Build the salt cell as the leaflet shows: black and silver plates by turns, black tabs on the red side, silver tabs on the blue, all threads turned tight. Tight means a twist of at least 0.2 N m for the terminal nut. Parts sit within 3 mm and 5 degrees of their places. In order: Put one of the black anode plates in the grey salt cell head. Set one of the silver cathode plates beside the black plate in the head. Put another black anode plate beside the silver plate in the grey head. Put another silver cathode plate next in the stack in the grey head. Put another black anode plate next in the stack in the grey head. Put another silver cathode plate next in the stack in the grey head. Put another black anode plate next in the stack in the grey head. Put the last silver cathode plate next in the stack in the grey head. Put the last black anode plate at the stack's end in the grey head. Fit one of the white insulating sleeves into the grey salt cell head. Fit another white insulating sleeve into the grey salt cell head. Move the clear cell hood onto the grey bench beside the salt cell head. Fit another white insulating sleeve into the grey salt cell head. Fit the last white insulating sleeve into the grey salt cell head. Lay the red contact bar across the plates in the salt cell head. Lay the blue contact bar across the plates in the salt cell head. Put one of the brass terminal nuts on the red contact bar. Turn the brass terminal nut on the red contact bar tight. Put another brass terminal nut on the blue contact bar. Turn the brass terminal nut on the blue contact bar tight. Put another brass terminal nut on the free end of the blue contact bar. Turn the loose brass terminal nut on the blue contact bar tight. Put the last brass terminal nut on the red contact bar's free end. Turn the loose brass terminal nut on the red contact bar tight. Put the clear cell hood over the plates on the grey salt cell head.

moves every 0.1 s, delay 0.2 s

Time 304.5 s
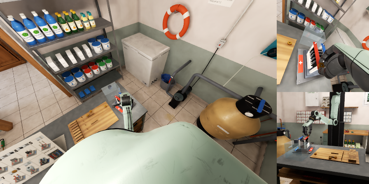C555 R464698352500600499483501599014t518539648i531574649m508571649r487549569e487669244

R498500502500533499500
R498500502500534499500
R499500502500537499500t504514496m500497499
R499500502500539500500
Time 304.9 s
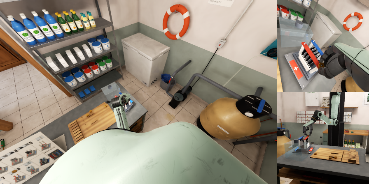C555 R464698352500600500532500595014t519539648i531574650m507571649r486551567e485669245

R499500503500541500500
R500499503500544499500
R500499502500534499500
R500499502499515499500
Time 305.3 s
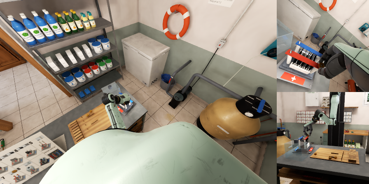C555 R464698352499600500584500554015t519538648i530574650m507570649r486551568e477666260

hold
R501499502500501500500
hold
Rt504513496i499494498m501498499
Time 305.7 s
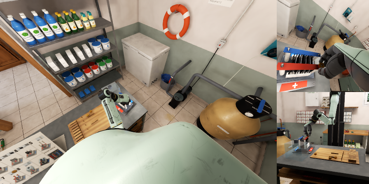C555 R464698352500600500594500535015t518538648i530574650m507570649r486551568e474665264

R501499502500499500500t502506498i499497499m500499499
R501499502500497500500t500499500i499500500m499500500
R500499502501496500500i500501500m500501500
R500499502501495500500
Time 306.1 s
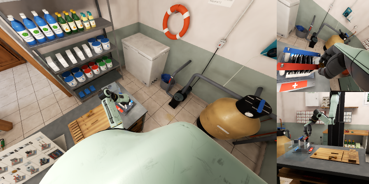C555 R464698352500600499593500536016t519537648i530574650m507570649r486551568e475665263

R500500501500485500500t501500500i500501500m501502500
R500500501500470500500t501500500i500502500m500502500
R500500500500461500500t501497500i500504500m500504500
R501500499501461500500m499504500
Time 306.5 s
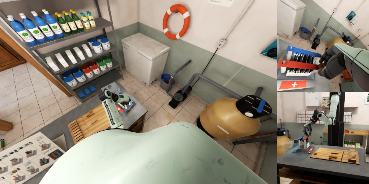C555 R464698352500600499585500553020t518535649i530575650m507573649r486551568e478667257

R501499499501463500500m500503500r500500501
R500500500501464500500m500503500r500498505
R500500500501466501500m501502500r501497508
R500500500500468501500r501497508
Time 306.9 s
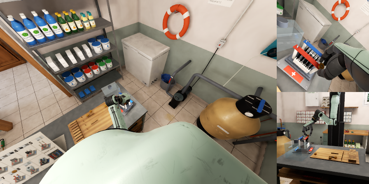C555 R464698352501600499541500591026t519533649i530579650m507577649r486551568e485669246

R500500500500469501500t501500500r500499506
R500500500501469501500r500500504
R501500500500469500500r500500503
R501501500500469500500
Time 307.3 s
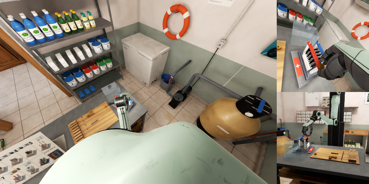C555 R464698352500600500492500600027t519533649i530579650m508579649r486548577e487669243

R500500500500468501500r500500501
R500500500500467501500
R500500500499466500500
R500500500499465500500
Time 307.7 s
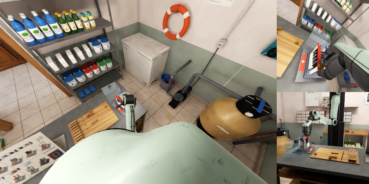C555 R464698352500600501446500584027t520533649i530579650m508579649r487548580e488669249

R500500500499462500500
R500500500499459500500t500501500
R501500501499456500500t500505500i500497500m500497500
R501500501499454500500i500496500m500496500
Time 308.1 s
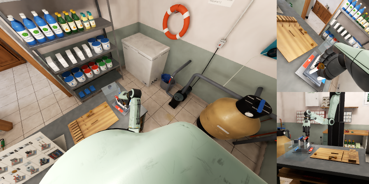C555 R464698352501600501409500541027t520533649i530579650m508579649r487548580e490666264

R500500500498463500500t500505500i500496500
Rt500504500i500495500m500496500
R499499499499508499500t500504499i500498500m500499500
R500499499500530499500t501517495i499493498m500494498r500500497
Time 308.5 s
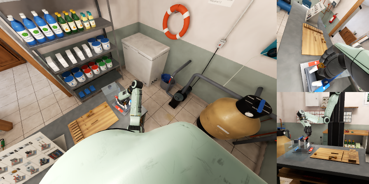C555 R464698352500600501401500487020t520537649i530576650m508575649r487548580e490661277

R500500499500542500500t503528489i498488495m500490495r500500496
R499500499500545501500t504525491
R499499500500543500500t504523492i498488496m499491497r500500496
R498499500501540500500m499492497
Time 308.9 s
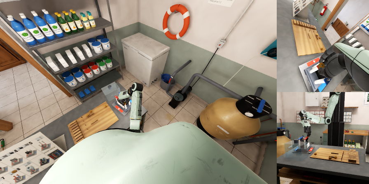C555 R464698352501600500403501523014t518540648i531574650m508572649r487548577e490664268

R498499500501538500500t504521493r500500497
R499499500501536500500i498490497m500494497r500501497
R499499501501533499500t504520494m500494498r500501497
R499499501501532499500t504518494i498491497m500495498r500501497
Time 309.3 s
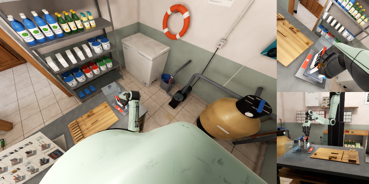C555 R464698352500600499440501580013t519540648i531573650m507571648r487548573e488669249

R499499501501532500500r500501497
R499499501501532500500t503517495i499492497m500496498
R499499501501532499500t503516495r500501498
R499499501500532499500r500502499
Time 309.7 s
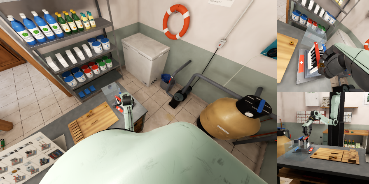C555 R464698352500600499485500599014t519539648i530574650m507571649r487550569e487669243

R499499502500532500500i498492498
R499499502500533500500m500495498
R500499502500535499500t504517495
R500499502500538499500
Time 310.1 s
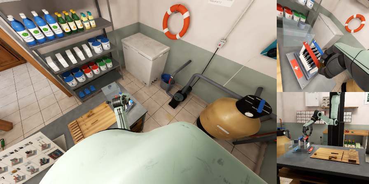C555 R464699352499600500533501594014t519539648i531573650m507572649r487552568e485669246

R500499502500541499500
R500499502500543499500t503516495m500496498
R500499502500539499500
R500499502499523499500t503515496m500497499
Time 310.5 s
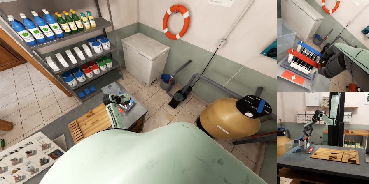C555 R464699352500600500580500560014t520539649i530573650m508571648r487552568e478666259

hold
hold
R501499501500498500500t503514496i499493498
R501499501500496500500t501506498i500497499m500499499
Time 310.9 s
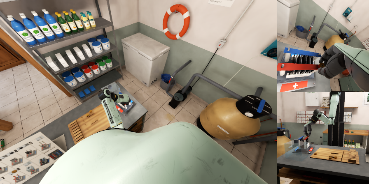C555 R464698352500600500594500535014t519539649i530573650m508572649r487552568e474665264

R501499501500496500500t499500500i499500500m500501500
R501499501500493500500i500501500
R501499501500479500500t500499500m500501500
R500500500500464500500i500501500m500501500
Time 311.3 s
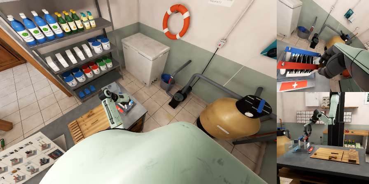C555 R464698352500600500592500540017t519537649i530574650m507572649r487552568e476665262

R500500499501460500500t500499499i500503500m500502500
R501500499501462500500t500497499i500504500m500505500
R501500500501464500500
R500500500500465500500i500502500m500502500r500500501
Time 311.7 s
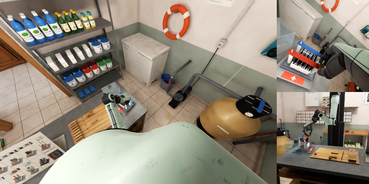C555 R464698352500600499560500580021t519535649i530576650m507574649r487552568e483668250

R500500500500467500500i500501500m500501500r500498505
R500500500501468501500r500497508
R500500500501469501500m501501501r500497508
R500500500500469501500t500500501r500499506
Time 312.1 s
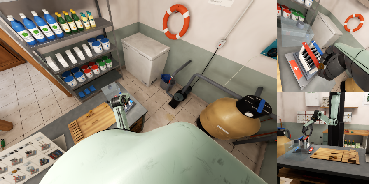C555 R464698352501600499511500599026t519533648i530579650m507578649r487551570e487669243

R501501500500469500500r500500504
R501500500500469500500r500500503
R500500500500468501500
R500500500499466501500
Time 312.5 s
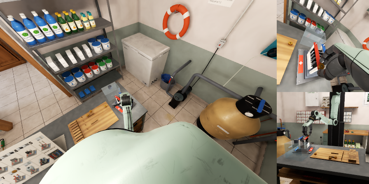C555 R464698352501600500464500593027t519533649i530579650m508579650r487549578e488669245

R500500500499465500500
R500500501499463500500
R500500500499460500500
R500500500499458500500t500503500i500498500m500498500
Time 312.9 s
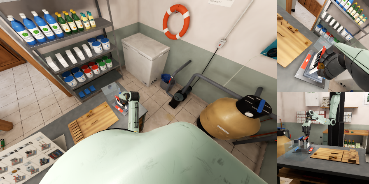C555 R464698352501600501426500568027t519533649i530579650m508579650r487549580e489668254

R501500500499456500500t500506500i500495500m500495500
R500500500498455500500t500506500m500495500
R500499500498471500500t500505500i500495500m500495500
R499499500499493500500t500506498i500499499m500498499
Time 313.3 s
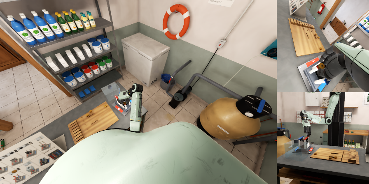C555 R464698352500600501400500501021t519536649i531576650m508576650r487549580e490662276

R499500499499517499500t501514495i499494497m499495497r500500497
R500500499499537499500t502519494i499493497m499494497r500500496
R500500499500545500500t503517495
R499499499501545500500t504524492i498489497m500492497r500500497
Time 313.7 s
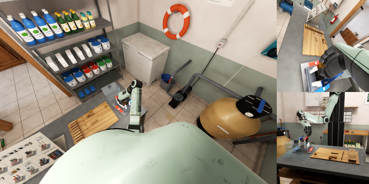C555 R464698352501600500400501503016t518538648i531574649m508573649r487549578e490663271

R498499499501542500500t504524491m500491496r500500497
R498499499501539500500t504525491i498487496m500491496r500500497
R498499499501537500500t505523492i498489497m500492497r500501497
R498499500501535500500t505522493r500501497
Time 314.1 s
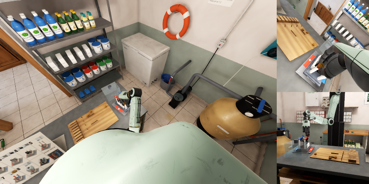C555 R464699352500600499423501564014t518539648i530574649m508572649r487549574e488668253

R498499500501533500500t505521493i498490497m499493497r500501497
R498499500500532500500t505520494r500501497
R498499501500532500500t504518494i499491497m500495498r500501497
R498499501501532499500t504517495i499492497r500501498
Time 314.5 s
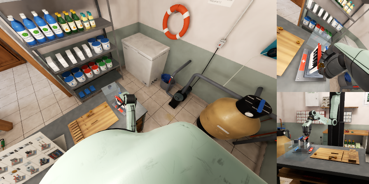C555 R464698352500600500466500594015t518539648i530574650m508572649r487550570e487669244

R498499501501532499500r500501499
R498499501501532500500t505516495m500496498
R499499501500533500500i499493498
R499499501500534500500
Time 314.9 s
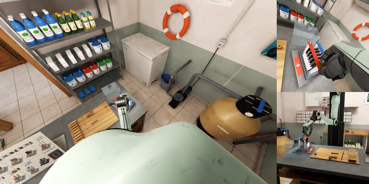C555 R464699352500600500514500599015t518539649i531573649m508572649r487551568e486669244

R498499502500536499500t504517495i498492498m500495498
R498499502500539499500t504518494i498491497
R499499502500542499500
R499499502500544500500
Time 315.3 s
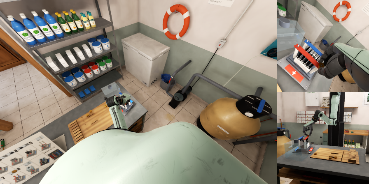C555 R464699352500600500556500583015t519539648i531574650m508572649r487551568e483668249

R500499502500533499500
R500498502499515499500t506519494m499494497
Rt508520494m499493498
R501498501500501500500t509521494i499491497m499492497
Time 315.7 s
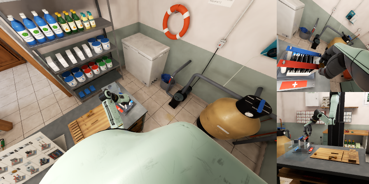C555 R464699352500600500593500536015t516539648i530573649m508573649r487551568e475665263

Rt508520494
R501499502500500500500t504510498i499496499m500498499
R501499502500498500500t499500500i499500500m500502500
R500498502501496500500t499499500i499501500
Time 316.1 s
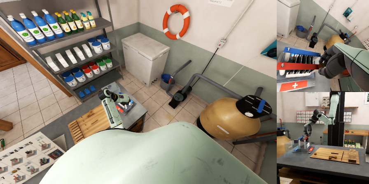C555 R464699352500600500594500535014t517539648i531573649m507571649r487551568e475665264

R500499502501496500500m500502500
R500500501500486500500t501500500i500501500m500502500
R500500500500469500500t501500499i500502500m500502500
R501499499500460500500t501498499i500503500m500504500
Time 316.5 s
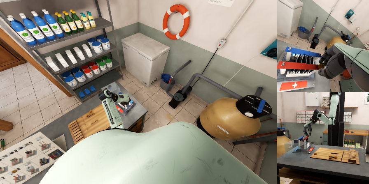C555 R464698352500600500591500542019t515536649i530574649m507574649r487551568e476666261

R501499499501461500500t501497499m500503500
R501500500501463500500
R500501500501465500500i500501500r500499504
R500500500501467501500t502500501i500502501m501501501r500499506
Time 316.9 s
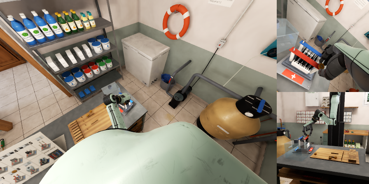C555 R464698352500600499559500581023t516534648i530576649m507577649r487551568e482668251

R500500500500468501500r500499506
R500500499500468500500t502500501r500499506
R501500500501469500500r500499506
R501500500500469501500t501500500r500499505
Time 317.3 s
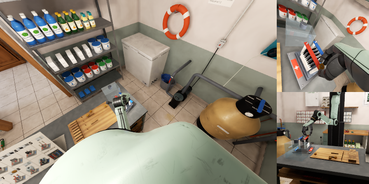C555 R464698352501600499504501600026t518533649i530579650m508579650r487550574e487669243

R500500500500469501500r500499503
R500500500500468501500
R500500500499467500500
R500500500499466500500
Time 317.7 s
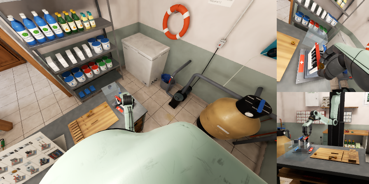C555 R464698352500600500457500590027t519533649i530579650m508579650r487549579e488669247

R500500501499465500500
R500500501499462500500
R501500500499458500500t500501500i500498500m500499500
R501500500499456500500t500504500i500495500m500495500
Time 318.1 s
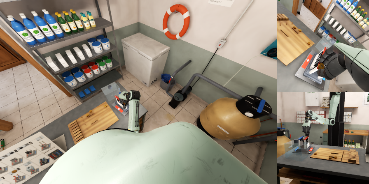C555 R464698352501600500421500561026t519533649i530579650m508579650r487548580e489668256

R500500500499455500500t500505500i500494500m500495500
R500500500498463500500t500505500i500494500m500495500
Rt500505500i500499500m500495500
R500499499499499500500t500499500i500499499m500495500
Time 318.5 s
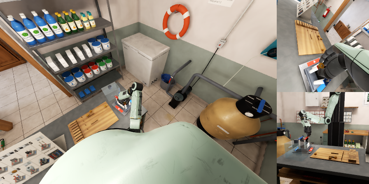C555 R464698352500600502400500492019t519537649i531575651m508574650r487548580e490661277

R500499499499505500500t501511497i499492498m499496498r500500499
R500500499499513500500t502521493i498486496m499491495r500500496
R500500500500528500500t503529489i498484495m499488493
R500500500500540500500t504524492i498488496m500491496r500500496
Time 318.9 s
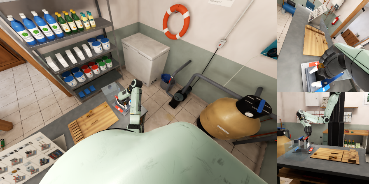C555 R464698352500600500400500490016t519538649i531573650m508572650r487548579e490661276

R500500500501544500500t506527490i497487495m500490495r500500497
R499500500501543499500t507526491r500500497
R500500500501540499500t508523492i497489496m499490495r500500497
R500500501501538500500t511525492i497488496m499488495r500501497
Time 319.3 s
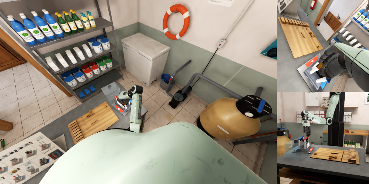C555 R464698352500600499408500540013t516539648i532571650m508572649r487549575e490666263

R500500500500536500500t513528490i497487495m498486494r500501497
R499499499500533500500t514531488i497484494r500501497
R498499499501532500500t515532487i496482493r500501497
R498499499501532499500
